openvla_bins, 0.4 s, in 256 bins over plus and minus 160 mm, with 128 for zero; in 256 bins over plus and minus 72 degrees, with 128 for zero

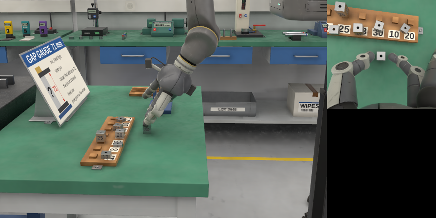R -41 22 1266, -54 78 31, 4 -35 94, 32, tips 0 -29 176, 30 122 159, 0 27 178, -30 124 158. Base. Camera 1298, -1 -95 -30

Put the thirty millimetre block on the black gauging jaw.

127 121 126 124 138 104 55 128 128 128 128 129 127 128 128 128 128 128 128 128 128 128
